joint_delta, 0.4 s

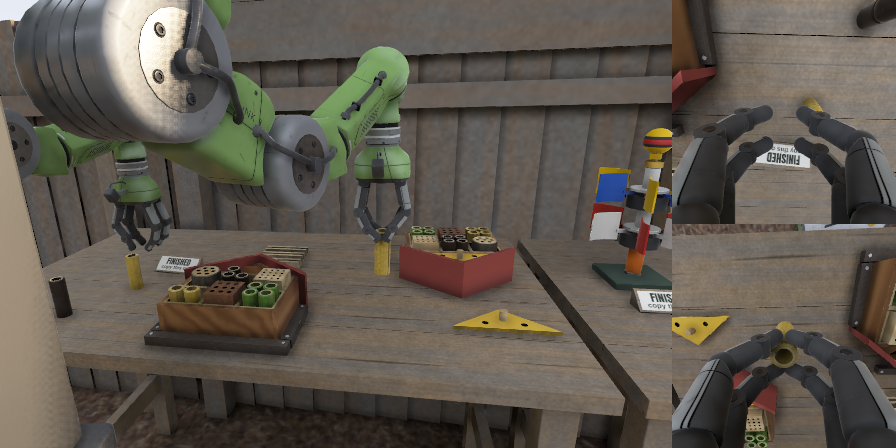R joints 32 -29 77 66 116 151 7, 387 -393 185, -1 -1 -100, 22 98 -2, 1, tips 19 -8 147, 18 9 147, -18 7 146, -18 -7 147. L joints -11 14 46 39 42 -122 -49, 583 101 118, 0 0 -100, 22 98 0, 22, tips 19 19 146, 18 -19 147, -18 -19 147, -18 19 146. Torso joints 791. Base. Camera -292 -278 404, 96 -5 -29, -6 -100 -2

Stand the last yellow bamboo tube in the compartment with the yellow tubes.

R334495521479506494672499t500503499i500495498m500496498r500505498 L551555439482478536428501t500500500i500499500m500500500r500500500 T498 B500500500
